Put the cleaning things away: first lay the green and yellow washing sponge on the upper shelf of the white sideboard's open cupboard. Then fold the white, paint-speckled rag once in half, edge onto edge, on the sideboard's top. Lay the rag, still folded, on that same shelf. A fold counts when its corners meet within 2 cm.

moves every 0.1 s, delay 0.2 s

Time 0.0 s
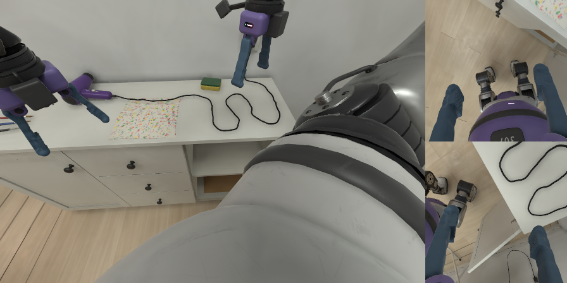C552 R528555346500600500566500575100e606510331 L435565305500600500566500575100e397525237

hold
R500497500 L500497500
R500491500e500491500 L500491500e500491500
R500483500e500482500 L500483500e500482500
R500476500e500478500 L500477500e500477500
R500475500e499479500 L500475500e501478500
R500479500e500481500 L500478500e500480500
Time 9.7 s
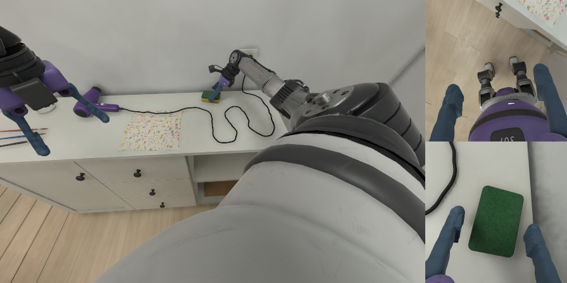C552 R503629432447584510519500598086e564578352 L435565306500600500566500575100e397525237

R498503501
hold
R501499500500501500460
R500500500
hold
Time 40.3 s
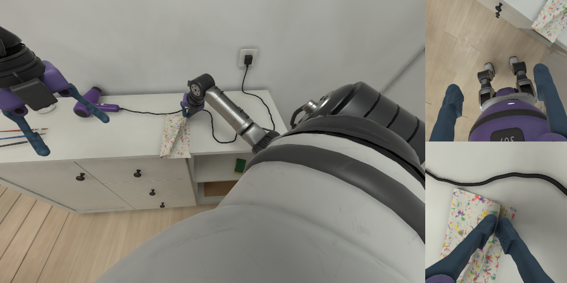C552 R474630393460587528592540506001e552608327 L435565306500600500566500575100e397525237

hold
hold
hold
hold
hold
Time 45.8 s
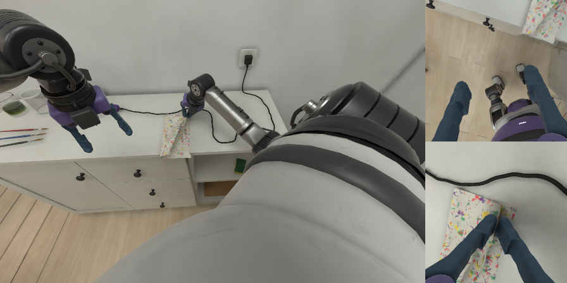C552 R474630393460587528592540506001e552608327 L442583316493599511585501552069e402532244

L513531519506516505500
L513530519505515505492
L513529519505515505500
L513529518506515504494
L515531520506515504500
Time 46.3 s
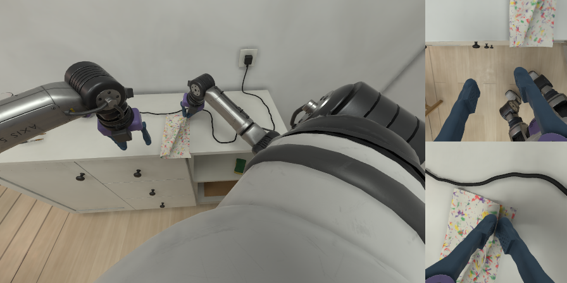C552 R474630393460587528592540506001e552608327 L448598326489597522596505528052e407538248

L518534522505514504494
L519534522505513504500
L519531520505512504500
L515524516504510503500
L510517511503507502500
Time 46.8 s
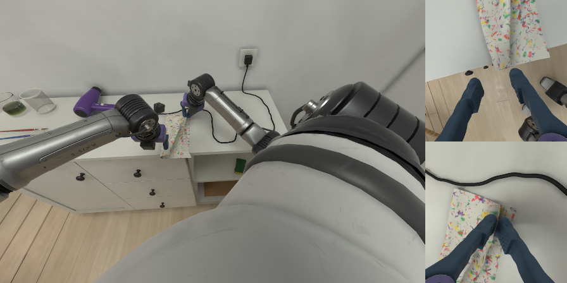C552 R474630393460587528592540506001e552608327 L458617338489593535599512500040e418549256

L505509506
L501502502501501500497
L500500500
hold
hold
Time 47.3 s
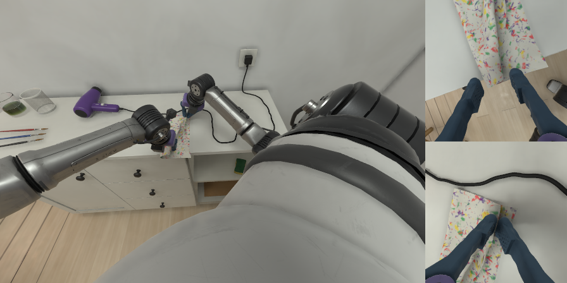C552 R474630393460587528592540506001e552608327 L461622341489592538599514494039e422552257

hold
hold
hold
hold
hold
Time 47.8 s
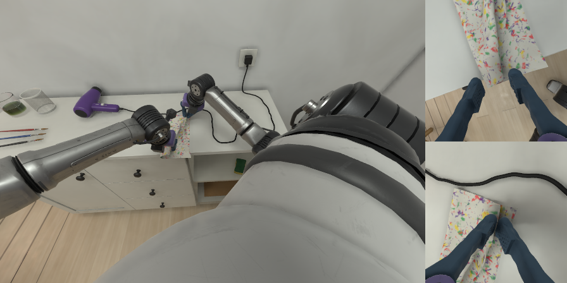C552 R474630393460587528592540506001e552608327 L461622341489592538599514494037e422552257

hold
hold
hold
hold
hold
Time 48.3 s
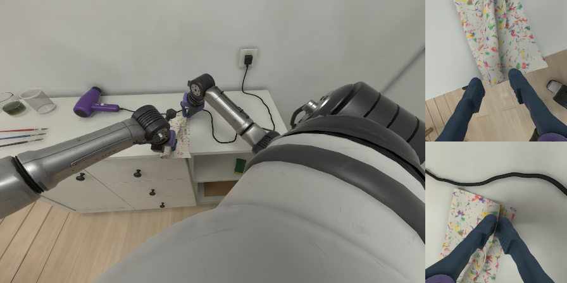C552 R474630393460587528592540506001e552608327 L461622341489592538599514494037e422552257

hold
hold
hold
hold
hold
hold
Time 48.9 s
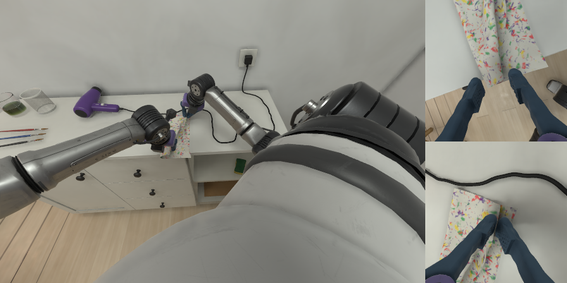C552 R474630393460587528592540506001e552608327 L461622341489592538599514494037e422552257

hold
hold
hold
L499507503
L498515506
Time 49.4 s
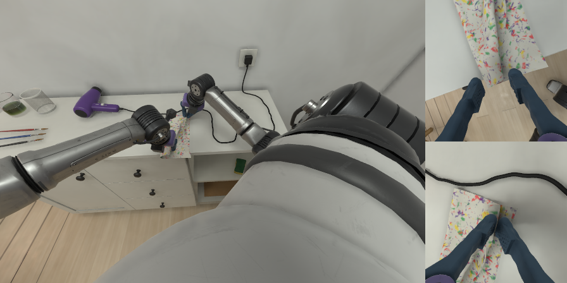C552 R474630393460587528592540506001e552608327 L461622341489592538599514494037e422552257

L498519507
L498518507
L497517507
L498515506500499500487
L500509504
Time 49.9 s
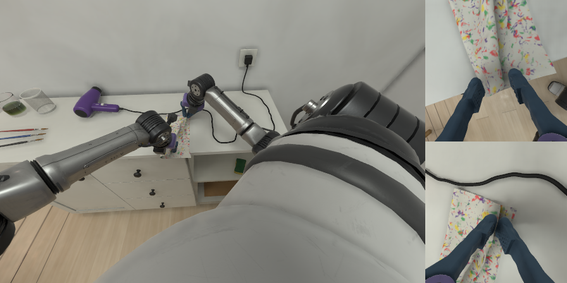C552 R474630393460587528592540506001e552608327 L460629344490592538599514494037e425556258

L502503501500500500474
L504501500
L504501500500500500494
L503501500500500500495
L502501500
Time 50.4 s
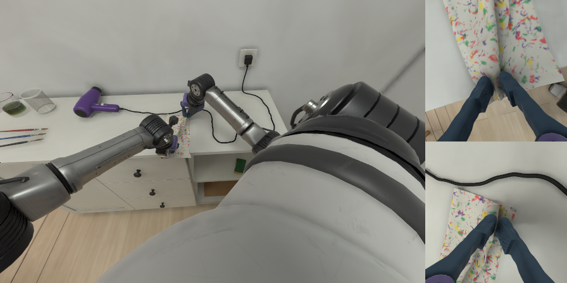C552 R474630393460587528592540506001e552608327 L461634346489592538599514494006e429559259

hold
hold
hold
hold
hold
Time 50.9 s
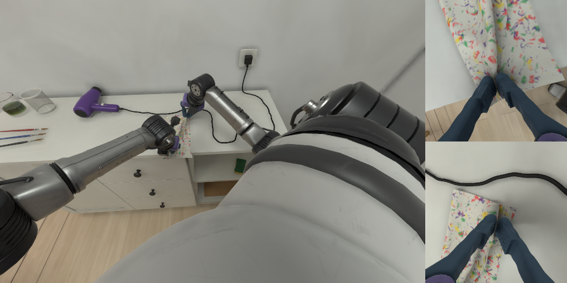C552 R474630393460587528592540506001e552608327 L462634346489592538599514494002e429559259

hold
hold
hold
hold
hold
